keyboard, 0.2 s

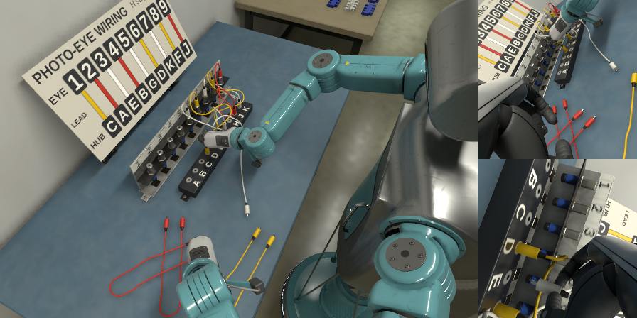R -90 815 717, -23 49 84, -97 -5 -24, 2, tips 18 34 105, 18 57 107, 6 45 62. L -71 716 242, 0 100 0, 32 0 -95, 14, tips 17 -27 106, 17 -67 107, 6 -43 74. Base. Camera 909, 0 80 60, 100 0 0

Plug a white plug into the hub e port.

R> a2 f15 w6 q1 x2 thumb 0 1 -1 index 0 -1 -1
